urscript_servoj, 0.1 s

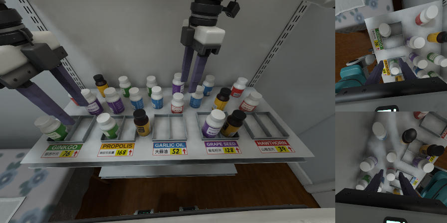R joints 118 25 -98 83 118 -94 134, 476 -94 127, -2 7 -100, -97 -24 0, 57. L joints 134 55 -107 114 -58 96 -37, 365 232 128, -1 -3 -100, 100 -10 -1, 56. Torso joints 344. Base. Head -3 48. Camera 149 -5 351, 67 -4 -74, -6 -100 0
servoj([2.0581, 0.4353, -1.7180, 1.4450, 2.0587, -1.6385, 2.3374]) # right
rq_move(142) # right
servoj([2.3347, 0.9515, -1.8751, 1.9970, -1.0194, 1.6741, -0.6532]) # left
rq_move(144) # left
set_torso([0.344])
set_base([0.000, 0.000, 0.0000])
set_head([-0.0562, 0.8382])

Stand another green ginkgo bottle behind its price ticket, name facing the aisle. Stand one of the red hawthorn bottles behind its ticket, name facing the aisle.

servoj([2.0495, 0.4200, -1.7172, 1.4847, 2.0672, -1.5790, 2.4550]) # right
servoj([2.3292, 0.8263, -1.8742, 1.9914, -1.0006, 1.6130, -0.5262]) # left
set_torso([0.342])
set_head([-0.0578, 0.8373])
